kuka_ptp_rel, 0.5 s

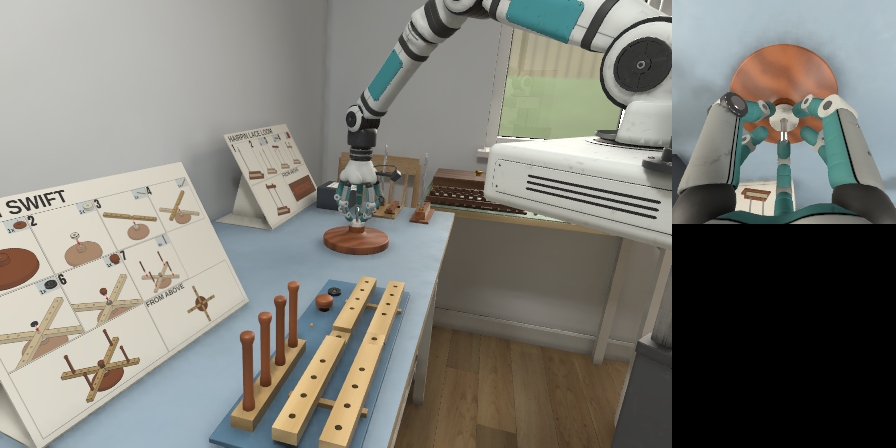R joints 0 61 75 0 44 -66, 700 0 83, 0 0 -100, 40 92 0, 43, tips 0 -30 145, 28 -8 145, 17 24 146, -17 24 146, -28 -9 146. Torso joints 774. Camera -209 736 428, 77 -56 -31, -58 -81 4

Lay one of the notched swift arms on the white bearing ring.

PTP_REL {A1 0.02, A2 -5.29, A3 2.03, A4 0.00, A5 3.28, A6 -0.02}
GRIP(47.8)
SET_thumb({thumb_x 0.0, thumb_y -1.0, thumb_z 1.2})
SET_index({index_x 0.5, index_y -0.6, index_z 1.2})
SET_ring({ring_x 0.0, ring_y -0.1, ring_z 1.2})
SET_little({little_x -1.3, little_y -0.2, little_z 1.2})
